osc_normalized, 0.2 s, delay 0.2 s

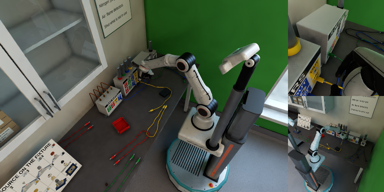R 730 -189 929, 34 19 -92, 0 -98 -20, 10, tips 24 44 154, 25 90 157, 9 61 105, -14 57 94, -31 57 82. Base. Camera -8 830 2049, 39 -55 -73, -85 -51 -7

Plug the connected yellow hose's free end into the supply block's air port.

[-0.002, -0.001, 0.005, 0.000, 0.000, 0.000, 0.88, 0.000, 0.000, 0.000, 0.000, 0.000, 0.000, 0.000, 0.000, 0.000, 0.000, 0.000, 0.000, 0.000, -0.006, 0.000, 0.000, 0.000, 0.000]
